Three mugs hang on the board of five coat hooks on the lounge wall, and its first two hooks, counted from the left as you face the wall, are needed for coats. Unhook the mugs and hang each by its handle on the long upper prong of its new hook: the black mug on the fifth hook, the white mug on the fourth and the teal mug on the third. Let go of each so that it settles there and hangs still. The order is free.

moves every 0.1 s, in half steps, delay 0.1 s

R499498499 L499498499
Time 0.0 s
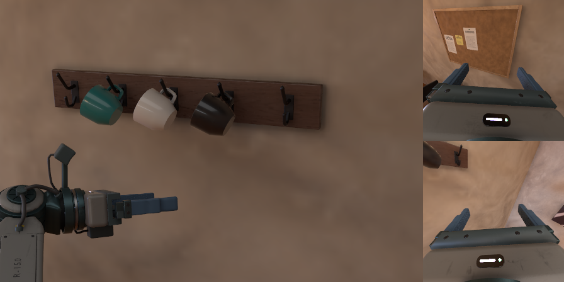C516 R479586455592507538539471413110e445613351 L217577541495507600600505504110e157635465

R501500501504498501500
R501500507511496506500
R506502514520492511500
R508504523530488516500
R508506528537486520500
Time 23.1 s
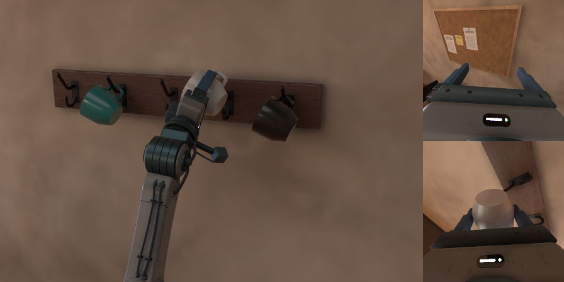C516 R496556535534459585476583550082e456662463 L217577541495507600600505504110e157635465

hold
hold
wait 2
R500506503
R503518511
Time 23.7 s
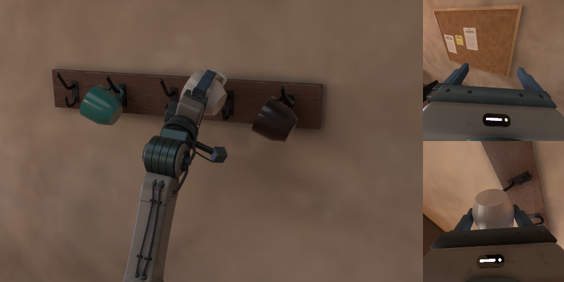C516 R496556536533459585476583550082e456662463 L217577541495507600600505504110e157635465

R506528520
R508532525
R510534527
R510536527
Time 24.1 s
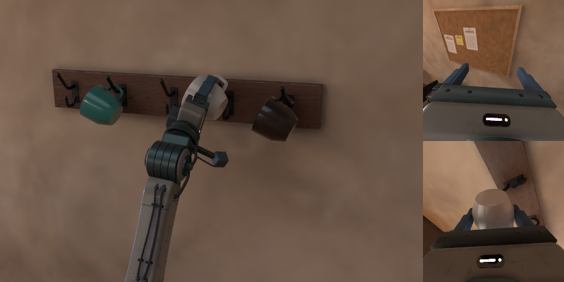C516 R497560539533459585476583550082e455665464 L217577541495507600600505504110e157635465

R510534521
R511530514
R510526507
R510522501
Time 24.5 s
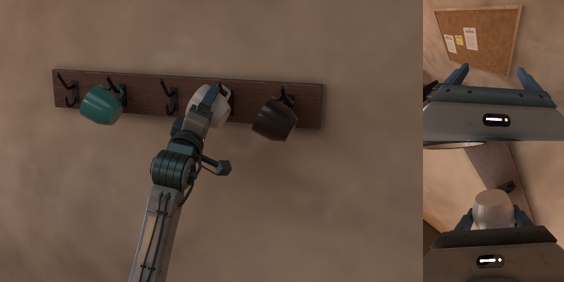C516 R499566543533459585476583550082e455669463 L217577541495507600600505504110e157635465

hold
hold
hold
hold
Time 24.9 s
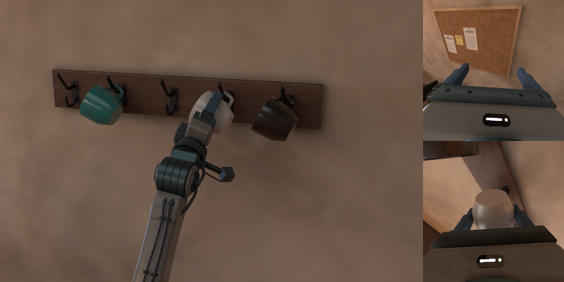C516 R500568543533459585476583550082e455670462 L217577541495507600600505504110e157635465

hold
hold
hold
R500496494
hold
hold
R499498493501500501528
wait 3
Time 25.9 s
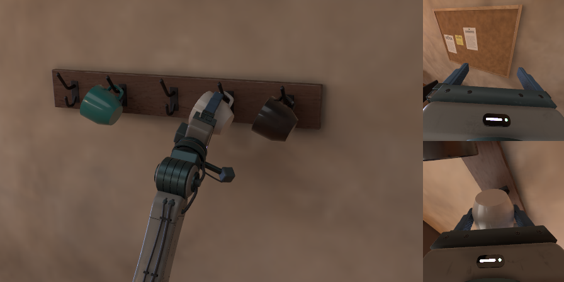C516 R500569543533459585476583550088e455670462 L217577541495507600600505504110e157635465

hold
R500498497
hold
hold
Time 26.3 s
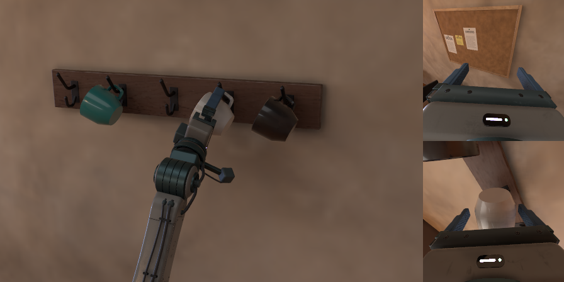C516 R500568543534459585476583550110e455670462 L217577541495507600600505504110e157635465

hold
hold
hold
R493504479
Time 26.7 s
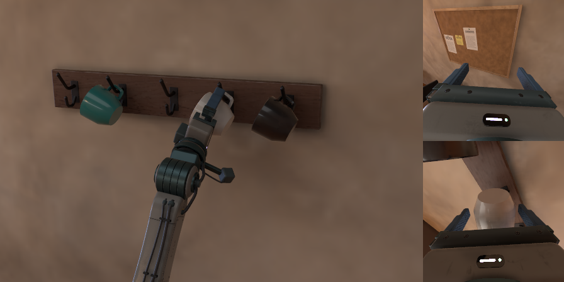C516 R500569543534459585476583550110e455670462 L217577541495507600600505504110e157635465

R486514460
R477528435
R469538415500502497500
R456544405
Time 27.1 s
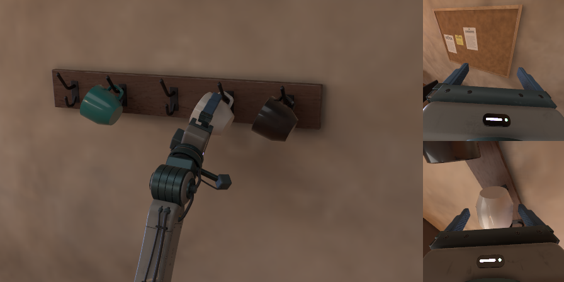C516 R497572536534459584476583550110e459675454 L217578541495507600600505504110e157635465

R442544411
R417536439
R393526475
R374514513
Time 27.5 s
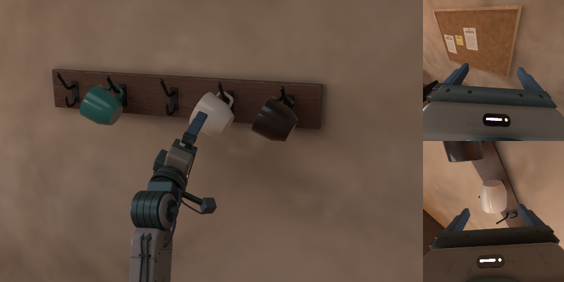C516 R487578524534458584477583551110e462682440 L217577540495507600600505504110e157635465

R368506538
R367498551
R369496552
R368494550
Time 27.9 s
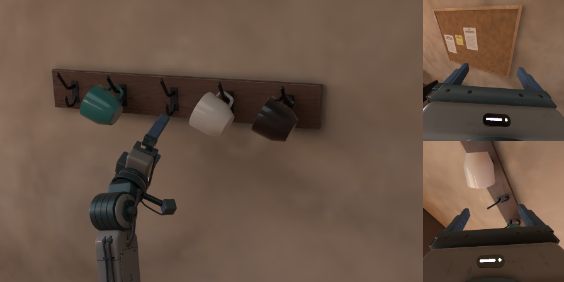C516 R467580532534459584477583550110e453688456 L217578541495507600600505504110e157635465

R370494548
R368494550
R370496551
R373494551
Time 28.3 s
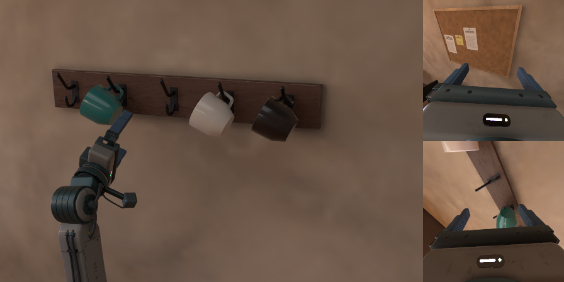C516 R447579540534458584477583550110e434691479 L217577541495507600600505504110e157635465

R381496548499500501500
R402496538
R426496525
R456496513
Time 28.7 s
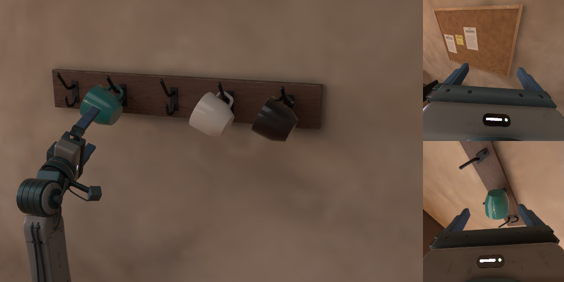C516 R430579548534459585477584550110e412691493 L216578541495507600600505504110e157635465

hold
hold
hold
hold
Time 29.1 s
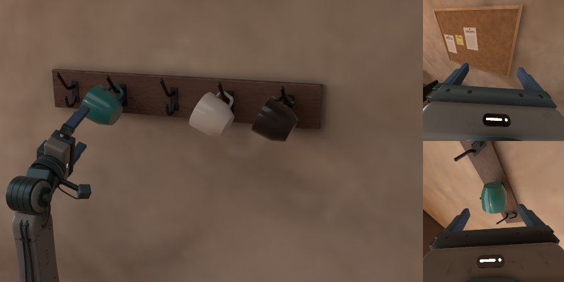C516 R427579548534459585477584550110e407691495 L217578541495507600600505504110e157635464

hold
hold
hold
hold
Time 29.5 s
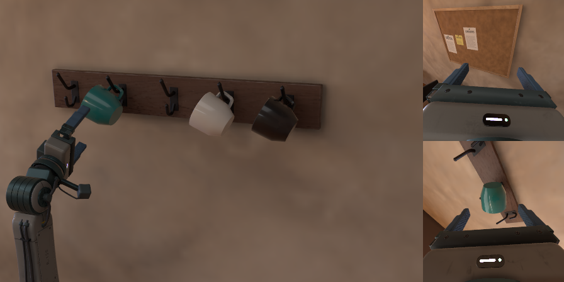C516 R427579549534459585477584550110e407691496 L217578541495507600600505504110e157635465

R506498494
hold
hold
hold
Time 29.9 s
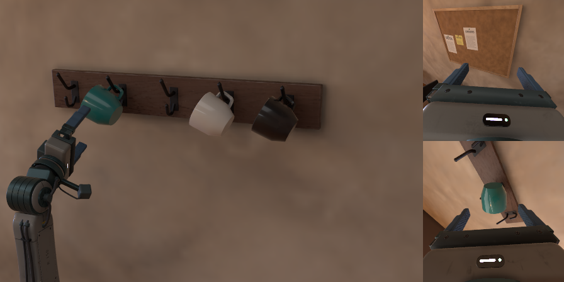C516 R427579549534459585477584550110e408691495 L217578541495507600600505504110e157635465

hold
R508490514501500501500
R517480537503498503500
R527468561
R533462578501498504500
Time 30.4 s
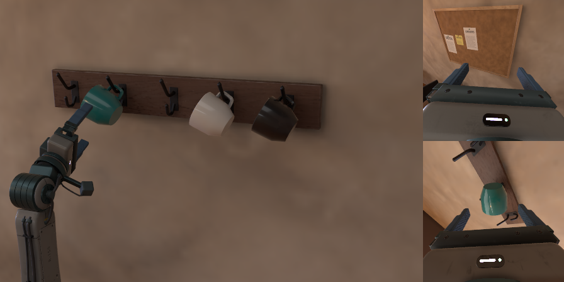C516 R429577553534459585476583550110e408689496 L217578541495507600600505504110e157635465

R534460579
R531462574
R525468559
R523474545
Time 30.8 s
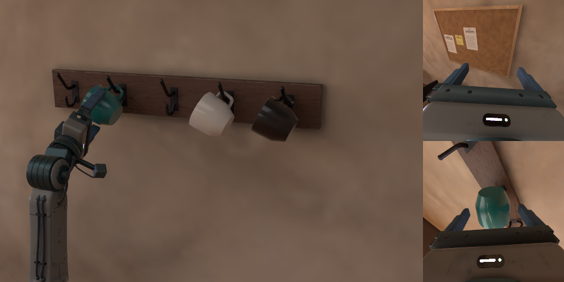C516 R434571566534459585474583550110e408681499 L217578541495507600600505504110e157635465

R516482527
hold
hold
R503496497500500500460
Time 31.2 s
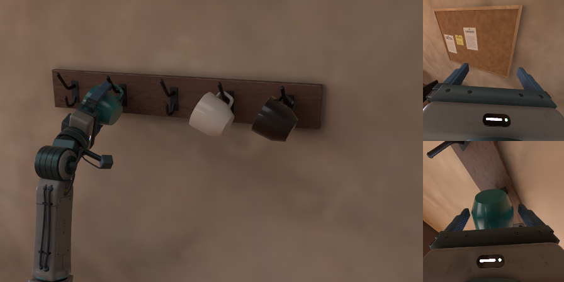C516 R436569569534459585474582550110e408679500 L217578541495507600600505504110e157635465

R501496496500500500460
R501496496500500500460
R501498496
R501498496500500500460
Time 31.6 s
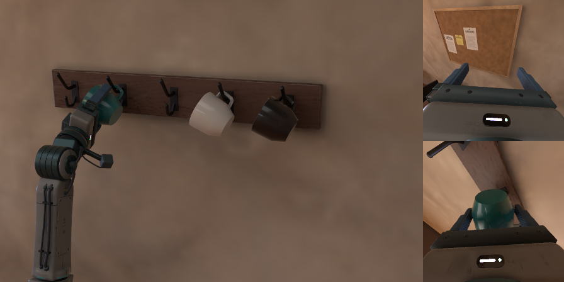C516 R435569570534459585474583550083e408678500 L217578541495507600600505504110e157635465

R501498496500500500490
R501498496500500500490
R501498496500500500490
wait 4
R499490499
R493480499
R489466489
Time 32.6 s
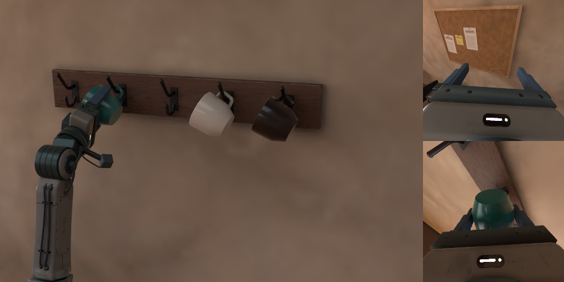C516 R435569570534459585474583550082e408678500 L217578541495507600600505504110e157635465

R486452477
R484444465
R483438455
R486438449
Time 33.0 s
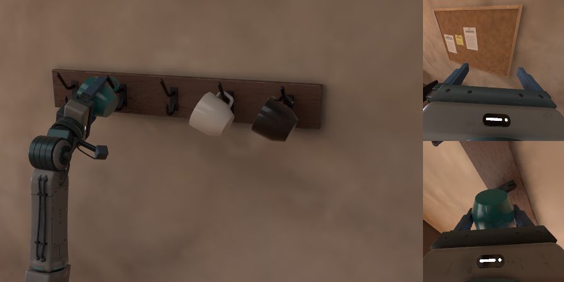C516 R433561566534459585474583550082e407672502 L217578541495507600600505504110e157635465

R490438448
R506444446
R527452445
R562466443
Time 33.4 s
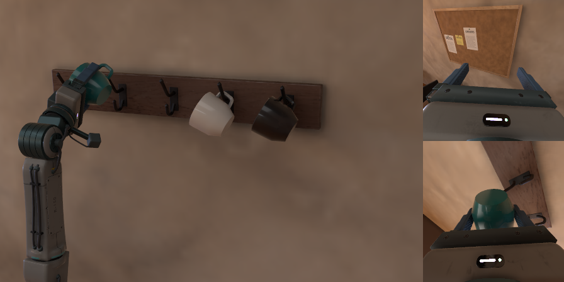C516 R432553559534459585474583550082e410665502 L217578541495507600600505504110e157635465

R596480443
R620488442
R632494442
R623502450
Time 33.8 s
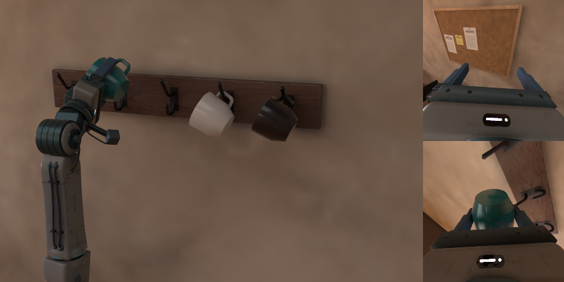C516 R448551551534459585474583550082e426662494 L217578541495507600600505504110e157635465

R606510465
R576518486
R549524501
R525520508
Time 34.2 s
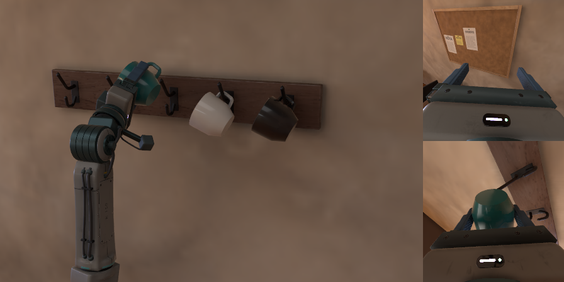C516 R462553547534459585474583550082e437664485 L217577541495507600600505504110e157635465

hold
hold
hold
hold
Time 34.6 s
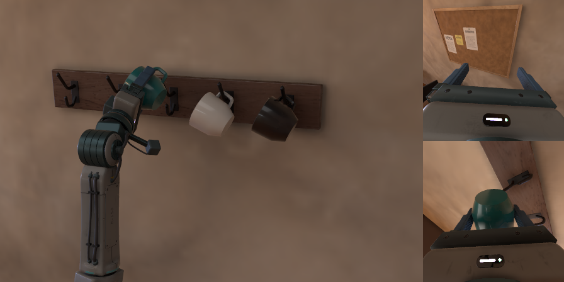C516 R464555549534459585474583550082e438666484 L217578541495507600600505504110e157635465

R504508501
R507520510
R508530520
R511534525
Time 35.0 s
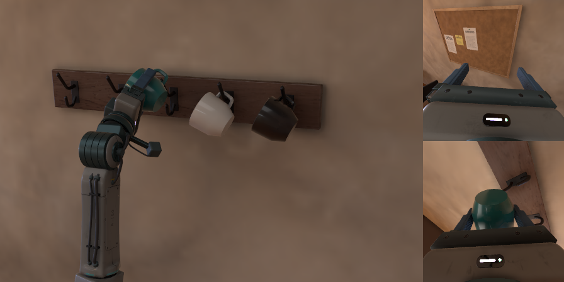C516 R464558550534459585474583550082e438668484 L217577541495507600600505504110e157635465

R513536527
R511536525
R511534520
R510530513
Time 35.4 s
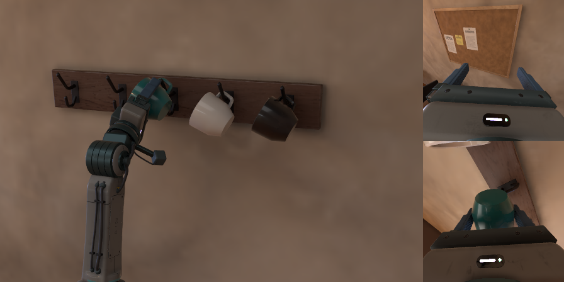C516 R466564555534459585474583550082e437672483 L217578541495507600600505504110e157635465

R510526507
R510524501
R507514499
hold
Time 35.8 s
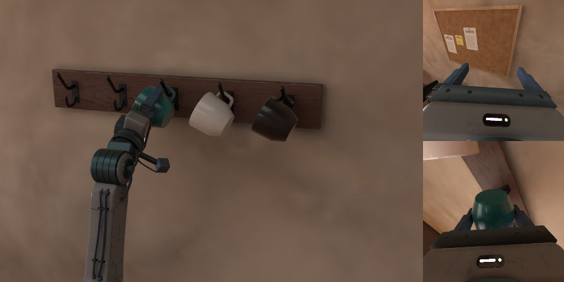C516 R468568556534459585474583550082e437676482 L217577541495507600600505504110e157635465

hold
R501498496
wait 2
R501498496501500499528
hold
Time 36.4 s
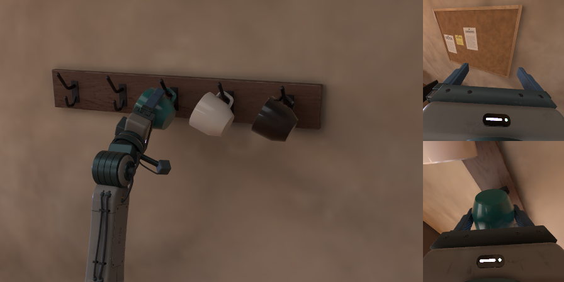C516 R468569557534459585474583550082e437676482 L217578541495507600600505504110e157635465

hold
hold
R500498494
hold
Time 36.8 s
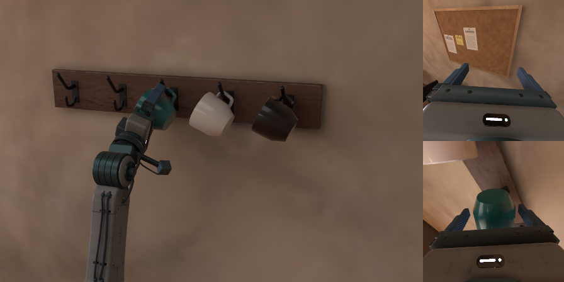C516 R468568556534458584475582551110e437676482 L217577541495507600600505504110e157635465

R497502489
R492510472
R483520449
R475532424
R466540407
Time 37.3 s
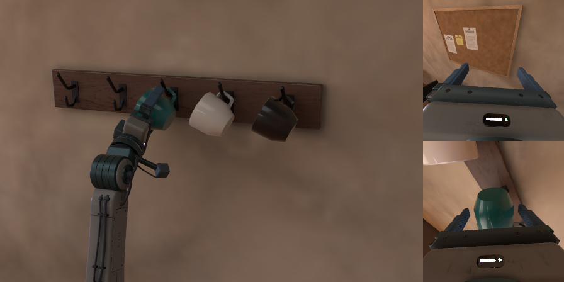C516 R466571552534458584475583551110e440680478 L217578541495507600600505504110e157635465

R462546394
R459548391
R459548394
R463544407
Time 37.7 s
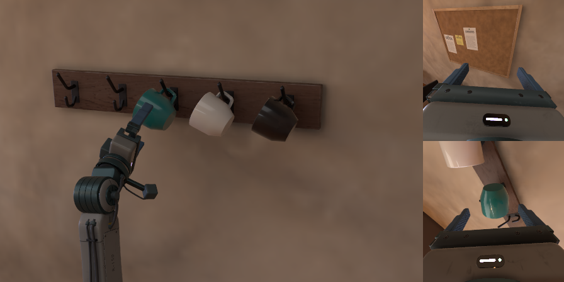C516 R460578537534458584475582551110e447689465 L217577541495507600600505504110e157635465

R469534424
R479524445
R487512467
hold
